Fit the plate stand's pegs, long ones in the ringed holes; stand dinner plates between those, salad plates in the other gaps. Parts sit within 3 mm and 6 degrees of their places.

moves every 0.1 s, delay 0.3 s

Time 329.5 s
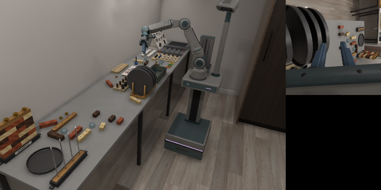C530 R506647698494562421473423442028e596592742

B563500500
B566500500
B568500500
B570500499
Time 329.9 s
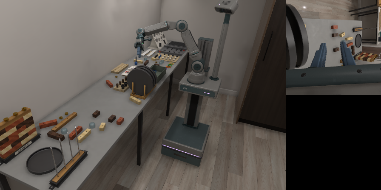C530 R496647674494562422473423442028e585592719

B571500499
B573500499
B575500500
B576500500
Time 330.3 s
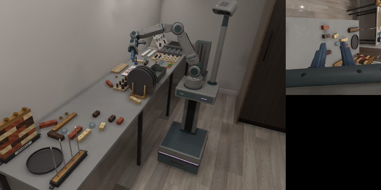C530 R483647648494562422473423442028e573592692

B577500500
B577500500
B578500500
B578500499
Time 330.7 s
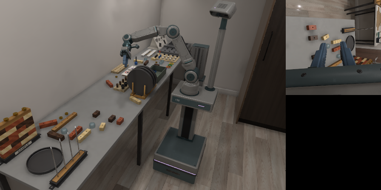C530 R469647619494562422473423442028e559592663

B578500499
B578500499
B578500500
B577500500
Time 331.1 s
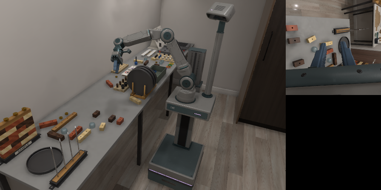C530 R455647589494562422473423442028e545592633

B576500500
B575500499
B574500499
B572500500
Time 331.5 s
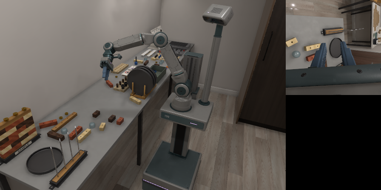C530 R441647560494562422473423442028e531592604

B570500500
B568500500
B566500499
B564500500
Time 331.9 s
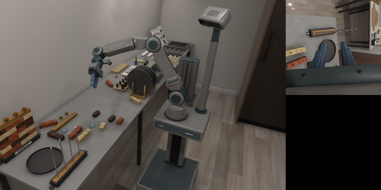C530 R428647532494562422473423442028e518592576

B562500500
B559500500
B555500499
B552500499
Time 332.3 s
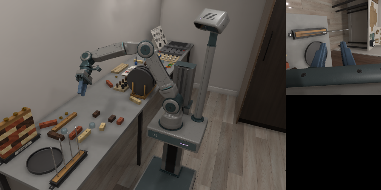C530 R416647508494562422473423442028e506592551

B549500500
B546500500
B543500500
B539500500
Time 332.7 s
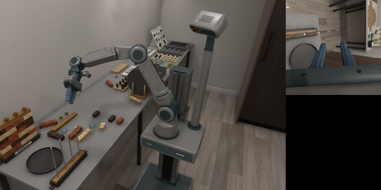C530 R407647487494562422473423442028e497592531

B535500500
B532500500
B528500500
B524500500
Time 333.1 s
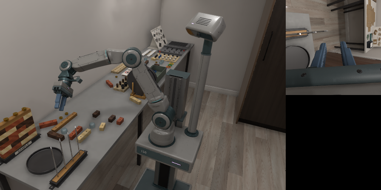C530 R400647472494562422473423442028e489592516

B519500500
B515500500
B511500500
B507500500
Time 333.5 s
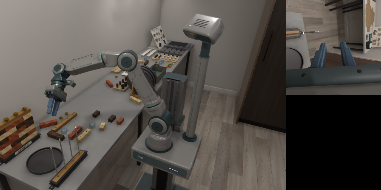C530 R395647463494562422473423442028e485592506

hold
hold
hold
hold
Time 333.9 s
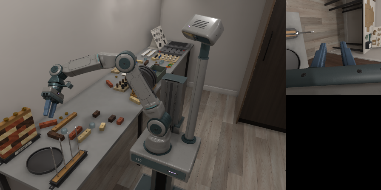C530 R394647460494562422473423442028e483592503

R499500499
R497500497501502501500
R495501495501503502500
R494500493502504503500
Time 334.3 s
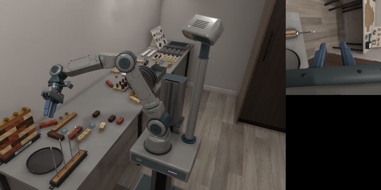C530 R394647460494562422473423442028e483592503

R491500493502505504500e505496490
R490499492503506505500e506495487
R488499490503508506500e507494487
R486497490504509507500e509494486
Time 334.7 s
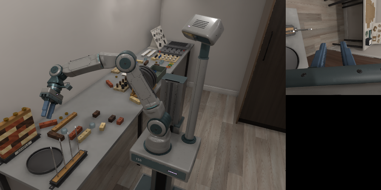C530 R391647458487563424473424441028e484591501

R485495491504510508500e510494485
R484493491504511509500e512493485
R483490493503513510500e514492485
R483487495503514511500e516492485
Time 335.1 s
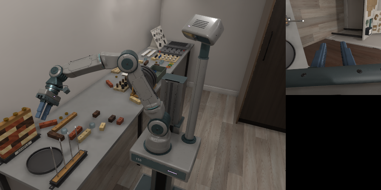C530 R385646454472565430473424440028e488589495

R483483498503515513500e518492485
R484479500503516514500e521492486
R485474504502517514500e522492488
R487470508501518515500e524492490
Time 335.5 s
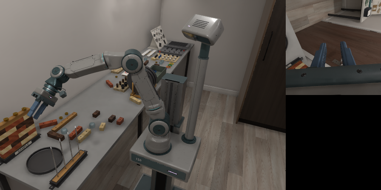C530 R377641452449562441473423442028e494585489

R489466513500520515500e525492492
R492463517499521516500e526493494
R494461519498522516500e525494496
R496463519497522515500e521496497
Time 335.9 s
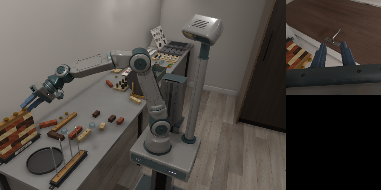C530 R372629455423550460475419447028e503582484

R497467515495522514500
R497472508494522513500
R497478500494522512500
R498486491494521510500
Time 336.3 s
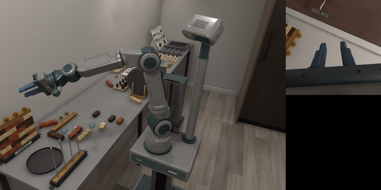C530 R370613463406530485479412457028e512580482

R500493484493520509500
R504500479492521507500
R507508478492522505500
R509518480491523502500
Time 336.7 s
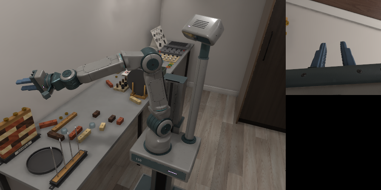C530 R370607460402515513482406472028e510581477

R508529490489525498500e472512478
R504539505486526493500e464514488
R497542521485524490500e462515498
R493540528485521489500e465514506
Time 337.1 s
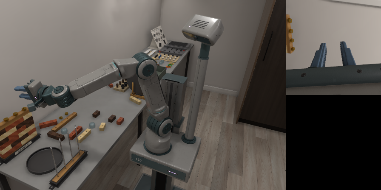C530 R373614452411515542479403491028e501585468

R493536530485518489500e468512512
R495533530484517489500e470511517
R497532530484516489500e473511520
R499530529483515489500e475512523
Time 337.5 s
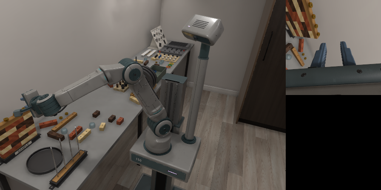C530 R372631462432539562467408522028e487590470

R501528528483515489500e477512525
R503524527483514489500e479511527
R505521525483513489500e482511529
R506517524482512490500e485511530
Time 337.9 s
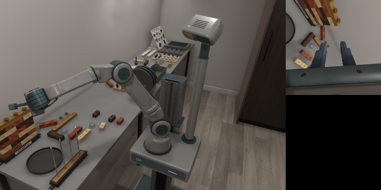C530 R372644474454564562463423551028e476595479

R507514523482512491500e487511530
R507511522483511491500e489510529
R507507520484510491500e491510528
R507504519484508492500e493509528
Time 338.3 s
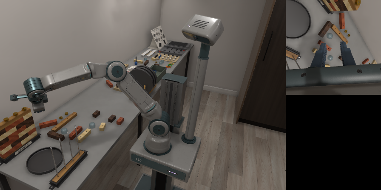C530 R375651484475583549465445576028e470600492

R508501518484508493500e496508527
R508499517485507494500e498508525
R507498515487506495500e498508523
R506496514488505496500e499507522
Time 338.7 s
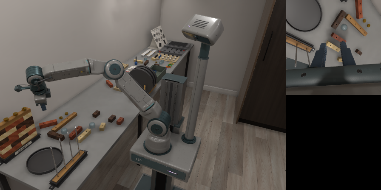C530 R378653492490595530471469591028e467604504

R506495513489505496500e500506519
R506495512490504497500e501505517
R505496510492503498500e502504514
R504496508494502498500e501504511
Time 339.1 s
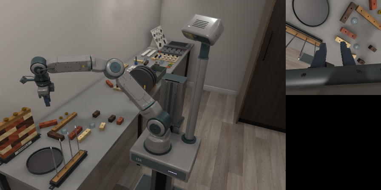C530 R381652498497599512478488597028e467606513

R503496506495502498500
R502498505496501499500
hold
hold
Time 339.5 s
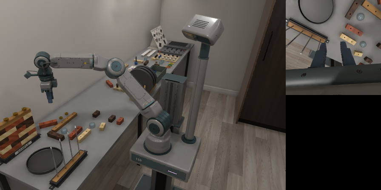C530 R383650502500600502481498598028e468608518

hold
hold
R500501500
R495512500
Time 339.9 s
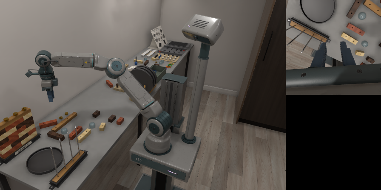C530 R383650502500600500481500598028e468608519

R489526501500501500500
R484540502
R482546502
R481550501
R480550500
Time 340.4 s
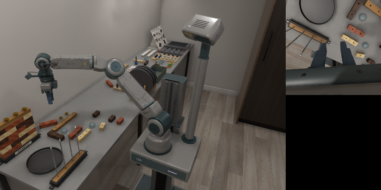C530 R380658503500600500482500598028e465612520

R479550501
R480550502
R480550502
R480550501
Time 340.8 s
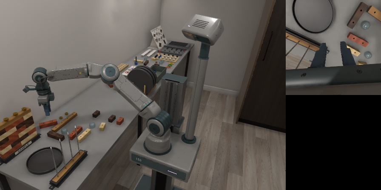C530 R372679504500600500482500598028e457622521

R480550501
R481550501
R485547501
R489544501
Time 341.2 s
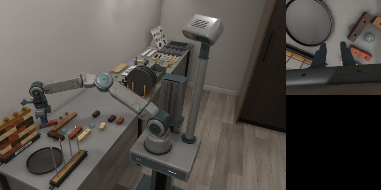C530 R364700504501600500482500598028e449635520

R493540501
R496537500
R498532499
R500527500
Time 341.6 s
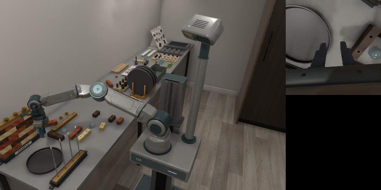C530 R358720505500600500482500598028e443648518

R500516500
hold
R500500500
hold
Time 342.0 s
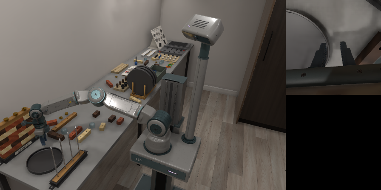C530 R357733505500600500482500598028e442654518

R501500500
R506499497
R512499494
R513499494
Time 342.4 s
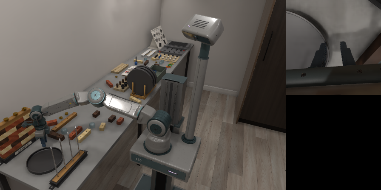C530 R357733505500600500482500598028e442654518

R512500495
R507500497
hold
hold
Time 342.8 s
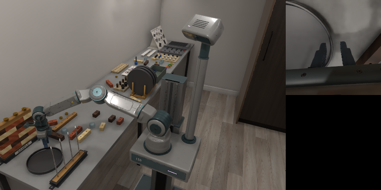C530 R362733503500600500482500598028e444649521

hold
R500502500
R500505500
R500506501
R500506501
R500505500
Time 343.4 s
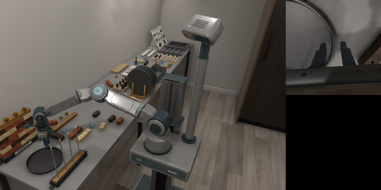C530 R362734502500600500482500598028e444649521

R500506500
R500505500
R501505500
R500505500
